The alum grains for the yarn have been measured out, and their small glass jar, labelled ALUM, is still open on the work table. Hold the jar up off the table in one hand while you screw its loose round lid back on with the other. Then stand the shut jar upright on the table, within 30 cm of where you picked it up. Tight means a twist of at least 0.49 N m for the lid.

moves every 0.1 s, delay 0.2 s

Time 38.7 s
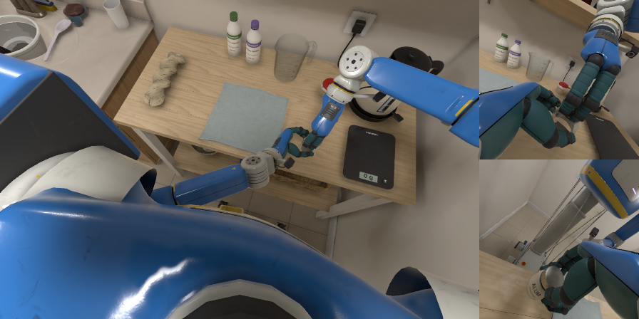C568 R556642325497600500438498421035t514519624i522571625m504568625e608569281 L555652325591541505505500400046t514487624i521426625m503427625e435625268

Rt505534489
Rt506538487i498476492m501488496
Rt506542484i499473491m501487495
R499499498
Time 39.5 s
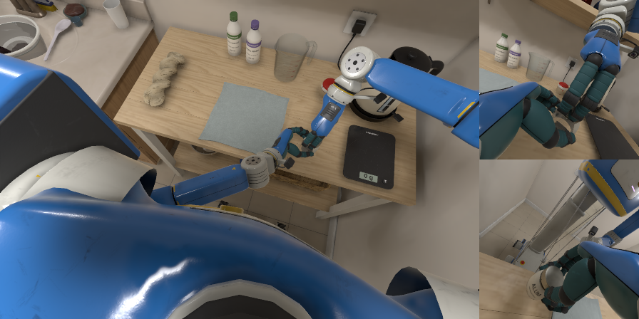C568 R556642324497600500439498421035t515519624i522572625m504568625e609569281 L555652325591541505506500400046t514488624i521426625m504427625e435625268

R499499498
Rt503532491i500479494m500490497
Rt501511498i501493499m500497499
Rt500499500i501501500m500501500
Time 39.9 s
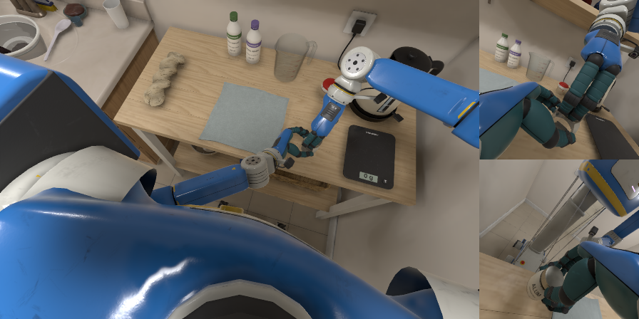C568 R556642324497600500439498421036t515519624i520572625m503568625e609568281 L555652325591541505506500400046t514488624i521426625m505427625e435625268

Rt500497500i500503500m501503500
Rt500496500i500505500m501505500
Rt500491500i500513500m501515500
Ri500509500m500514500 Lt507455485i499528491m500515495
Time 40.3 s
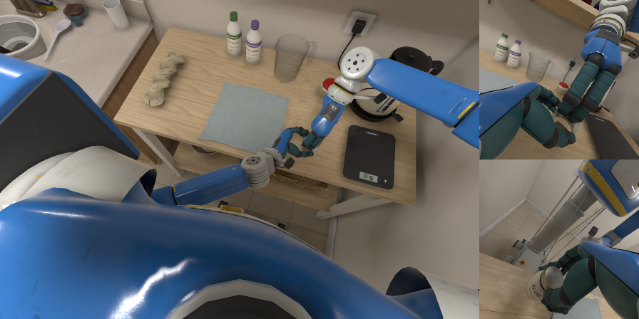C568 R556642324497600500439498421045t515514624i521576625m504572625e609569281 L555652325591541505506500400046t514488624i521426625m505427625e435625268

Rt500496500i500505500m500509500
Rt500501500
hold
R500498499500497500500
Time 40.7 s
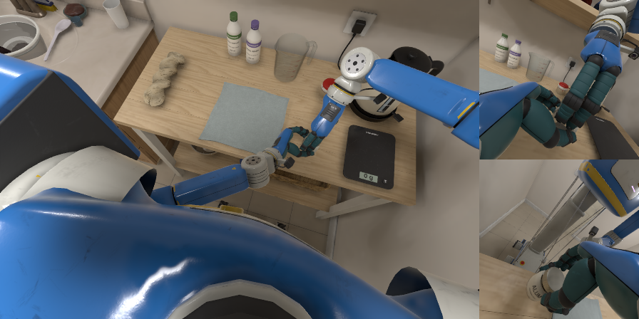C568 R556642324497600500439498421059t515509624i521583626m504583625e609569280 L555652325591541505506500400046t517487624i521426625m504427625e435625268

R500498499500481500500
R499499498500466500500e480494521
R498499499500471500500 Lt503456486
R498498499500486500500
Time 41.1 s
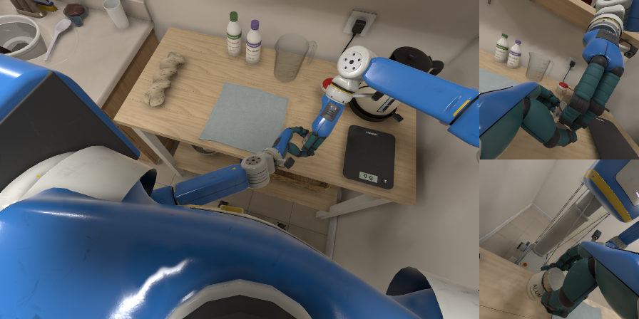C568 R556642324496600499464498407058t515510624i521583626m504583625e605568284 L555652325591541505506500400046t517487624i521426625m504427625e435625268

hold
hold
hold
Lt502456485
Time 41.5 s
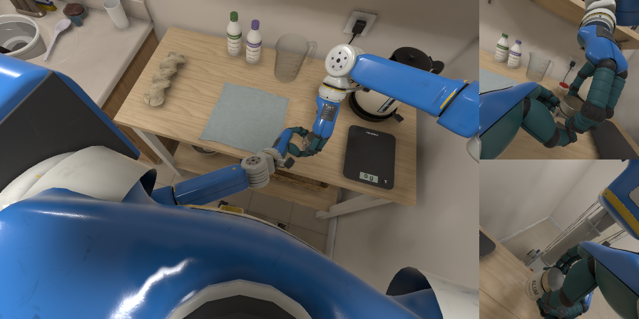C568 R556642324496600499470498405058t515510624i521583626m504583625e604567286 L555652325591541505506500400046t517487625i521426625m504427625e436625268

R499499500t500505500i500495500m500495500
hold
R499498501t500505500i500495500m500495500
Rt500504500i500495500m500495500
